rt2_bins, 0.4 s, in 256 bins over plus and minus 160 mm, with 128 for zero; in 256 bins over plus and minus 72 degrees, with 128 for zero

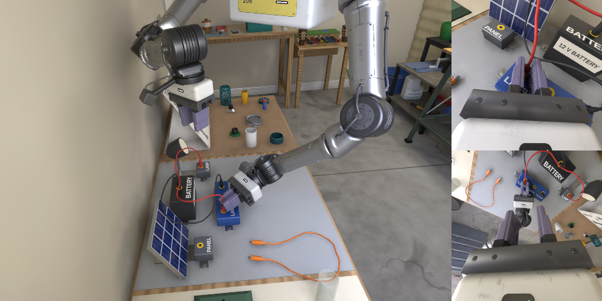R 492 86 364, 0 0 -100, 0 -100 0, 32. L 432 105 61, 92 -25 -29, -26 -96 1, 12. Base. Camera 889 556 697, -60 -57 -57, -66 75 -6

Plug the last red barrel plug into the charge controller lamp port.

0 128 128 128 128 128 128 167 128 128 129 128 128 128 185 128 128 128
